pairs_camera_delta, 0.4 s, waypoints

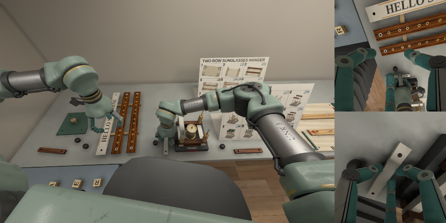R 0 149 667, 0 63 77, 100 0 0, 23, tips 0 -24 146, 15 11 145, -14 10 146. L -241 51 516, 0 64 77, -36 -72 60, 61, tips 0 38 147, 33 -19 147, -33 -19 146. Base. Head 8 50. Camera 1429, 0 -63 -77

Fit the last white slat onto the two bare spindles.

R: position x=+15 y=-71 z=-82 rotation rx=+0.1 ry=+0.0 rz=+0.0 grip=-15 thumb thumb_x=+0 thumb_y=+7 thumb_z=-3 index index_x=-1 index_y=-4 index_z=+0 middle middle_x=+0 middle_y=-6 middle_z=-1 | L: position x=+0 y=+0 z=+0 grip=-1 thumb thumb_x=+0 thumb_y=+0 thumb_z=+0 index index_x=+0 index_y=+0 index_z=+0 middle middle_x=+0 middle_y=-1 middle_z=+0 | base forward=+0 left=+0 turn_left=+0.0
